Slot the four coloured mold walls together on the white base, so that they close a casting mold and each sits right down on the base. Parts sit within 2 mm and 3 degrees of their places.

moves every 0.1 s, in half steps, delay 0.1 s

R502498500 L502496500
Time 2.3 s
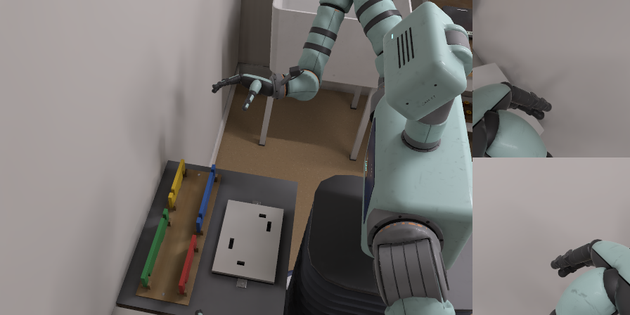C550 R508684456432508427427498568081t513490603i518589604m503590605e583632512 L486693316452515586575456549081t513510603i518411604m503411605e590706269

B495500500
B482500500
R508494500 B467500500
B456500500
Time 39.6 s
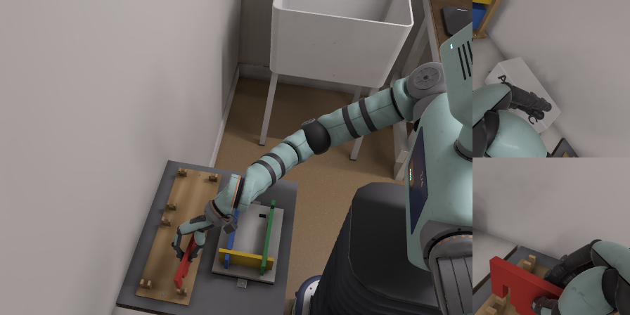C550 R485738375490583445402500518004t515533603i518551604m504549601e564710449 L509693311452515587575456549081t513510603i518411604m503411605e613706264

R507482507500494500500e495490515
R515468513498486500500e492484532
R525460526498470500500e494482554
R534458538498456500500
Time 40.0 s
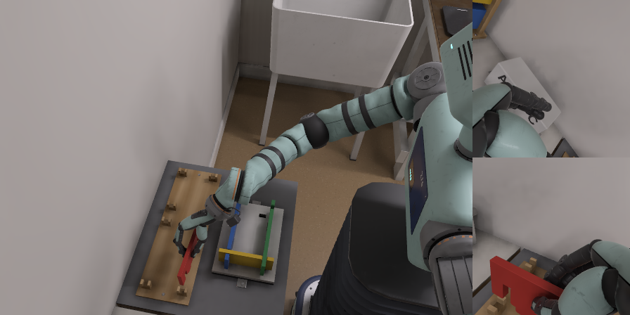C550 R487734377494582443401500511004t515533603i518551604m504549601e564708452 L509693311452515587575456549081t513510603i518411604m503411605e613706264

R540466547498448500500
R544474548496446501500
R544482546496444501500
R544488546496442499500
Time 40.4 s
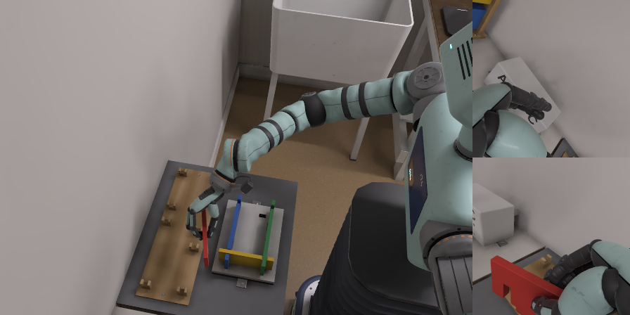C550 R496729387515582444404499473004t515533603i518551604m504549601e564704468 L509693311452515587575456549081t513510603i518411604m503411605e613706264

R544490546496442499500
R546494546496442499500
R546496546496444501500
R546496546496444501500
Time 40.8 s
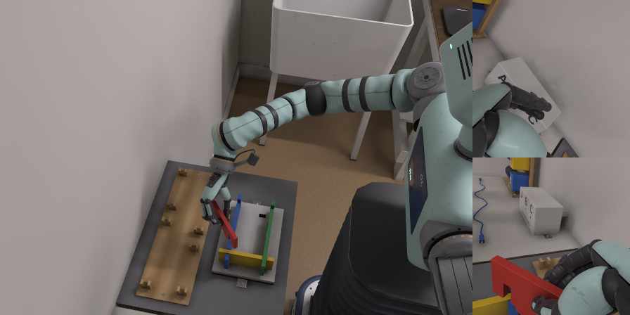C550 R506728397537581454424498435004t515533603i518551604m504549601e566701475 L509693311452515587575456549081t513510603i518411604m503411605e613706264

R544498544498444498500
R543498542498444498500
R543500540498446500500
R543502540498448500500
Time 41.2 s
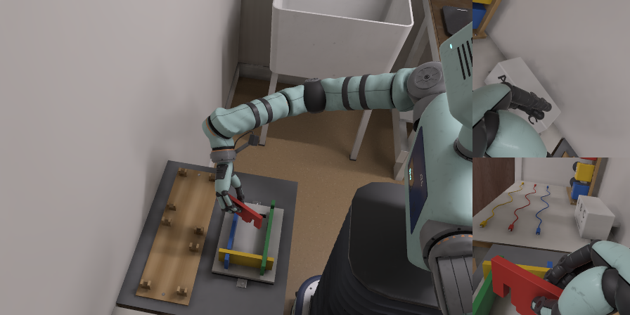C550 R516728406552580471456496410004t515533603i518551604m504549601e565699476 L509693311452515587575456549081t513510603i518411604m503411605e613706264

R542504538498450498500
R540504535498454498500
R530506529498464500500
R520506520500476500500
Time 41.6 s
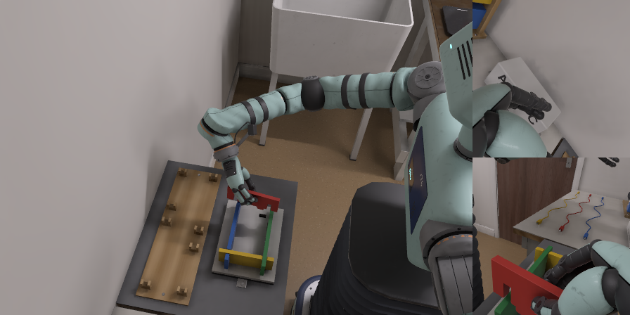C550 R525729415559580489489494401004t515533603i518551604m504549601e564697476 L509693311452515587575456549081t513510603i518411604m503411605e613706264

R512504510500486498500
hold
hold
hold
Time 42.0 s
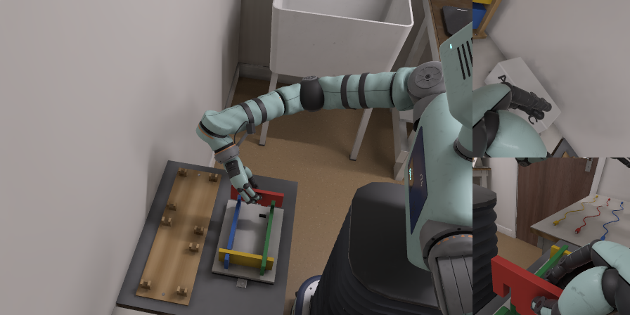C550 R526731417560580494498494400004t515533603i518551604m504549601e563696475 L509693311452515587575456549081t513510603i518411604m503411605e613706264

R502504502502500502500
R504510499502498502500
R504516499
R502520502
R502524502
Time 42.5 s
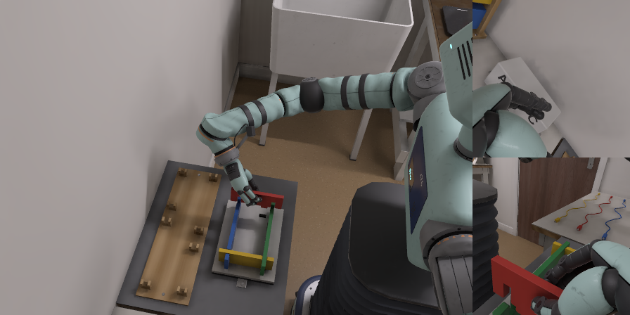C550 R526733416560580495498495400004t515533603i518551604m504549601e563697474 L509693311452515587575456549081t513510603i518411604m503411605e613706264

R502524502
R502522502
R502518502
R502516502
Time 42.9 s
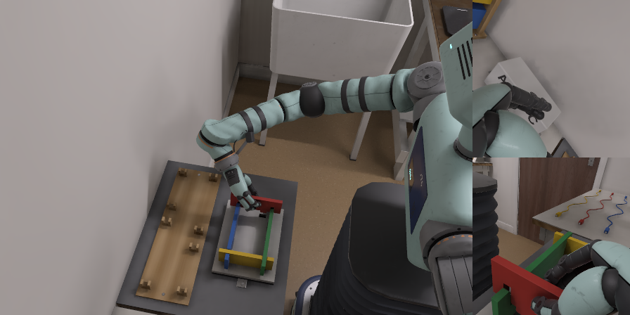C550 R526739417560580495498495400004t515533603i518551604m504549601e564700472 L509693311452515587575456549081t513510603i518411604m503411605e613706264

R502516502
R502516502
R502514502
R502512502
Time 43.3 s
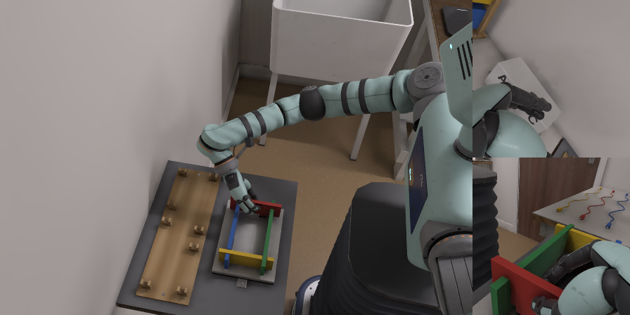C550 R526743416560580495499495400004t515533603i518551604m504549601e564701471 L509693311452515587575456549081t513510603i518411604m503411605e613706264

R502510502
hold
R502500502
hold
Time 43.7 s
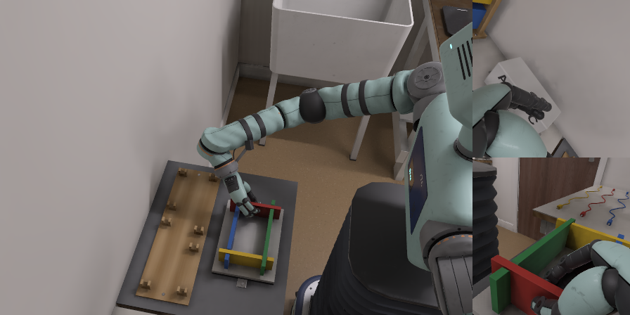C550 R526746417560580495498495400004t515533603i518551604m504549601e564702470 L509693311452515587575456549081t513510603i518411604m503411605e613706264

hold
Rt500510496i500495498m500496498
R502498502t500503499i500498499m500498499
R502496502t500499500i500501500m500501500
R502492502t500499500i500501500m500501500
R502480502t500498500i500502500m500502500
R502462502t500498500i500502500m500502500
